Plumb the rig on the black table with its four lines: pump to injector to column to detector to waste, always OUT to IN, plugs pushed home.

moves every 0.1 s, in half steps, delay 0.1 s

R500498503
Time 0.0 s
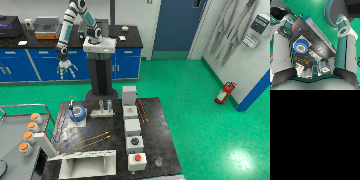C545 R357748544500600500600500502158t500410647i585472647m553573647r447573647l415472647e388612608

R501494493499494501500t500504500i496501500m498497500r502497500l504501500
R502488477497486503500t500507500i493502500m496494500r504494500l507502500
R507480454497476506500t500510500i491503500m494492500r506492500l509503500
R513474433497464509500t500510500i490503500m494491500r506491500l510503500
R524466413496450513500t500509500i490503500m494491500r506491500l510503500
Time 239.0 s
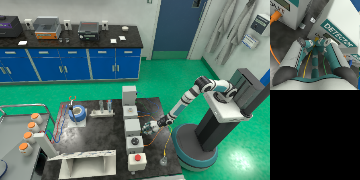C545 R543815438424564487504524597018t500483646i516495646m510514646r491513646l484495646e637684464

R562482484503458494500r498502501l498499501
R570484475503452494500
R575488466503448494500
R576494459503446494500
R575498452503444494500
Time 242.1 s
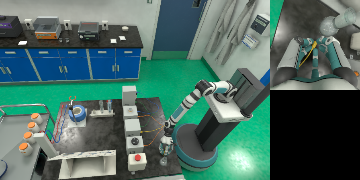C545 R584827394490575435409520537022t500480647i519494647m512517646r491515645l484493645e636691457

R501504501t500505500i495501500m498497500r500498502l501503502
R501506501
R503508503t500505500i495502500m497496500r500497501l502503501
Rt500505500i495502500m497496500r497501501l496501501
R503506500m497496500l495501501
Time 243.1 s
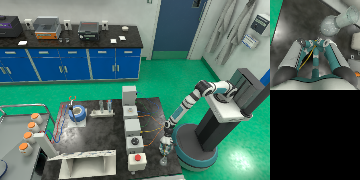C545 R584828395490575435409520537009t500487647i511496646m509510646r496511645l490494645e636692457

Rt500503499
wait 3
R501494501t500504498i495502498m496497498r500495499l503504499
R500482503500502500500i495502498
R499460504500510500500i496502498
R496442507499520501500t500504498m497497498
R485428505499530501500i496501497
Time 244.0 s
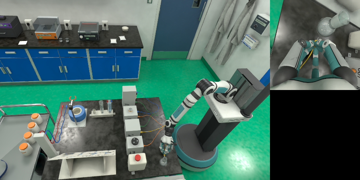C545 R584821395485575436412520544009t500488646i510497646m508510646r495511646l489495646e639685458

R473422502499538501500m497496498
R463424496499542501500i496501498
R456430489499544501500
R448438479499548501500
R449446472499548501500t500504498r502494497
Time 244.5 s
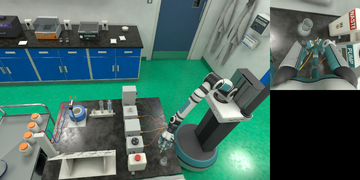C545 R572802393461574446436520574009t500488646i510497646m507510646r495511646l489495646e648672456

R465464476499536501500
R480482484501522501500
R485490489501514501500
R488492489499514501500
R490490490499514501500
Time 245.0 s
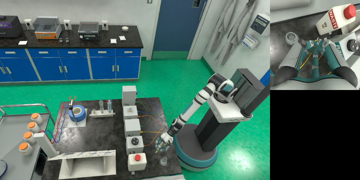C545 R565797388449574456454520587009t500488646i510497646m507510646r495511646l489495646e651672452

R490490490499514501500
R488490489499514501500
R488492489500512500500
R490494490500512500500
R494496492499512501500
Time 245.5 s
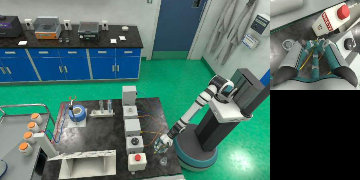C545 R562795385444574462465520591009t500488646i510497646m507510646r495511646l489495646e652673449

R494498492499512501500
R496500493500512500500
R495498490500512500500
R495498490499512501500
R497500492500512500500
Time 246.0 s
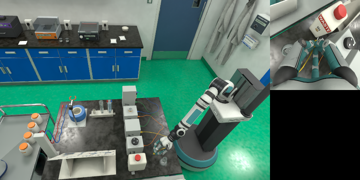C545 R560796381440573468475521594009t500488646i510497646m507510646r495511646l489495646e653676446

R496498493501512501500
R497498492500512500500
R495502487499516501500
R492510479499528501500
R490518469499538501500
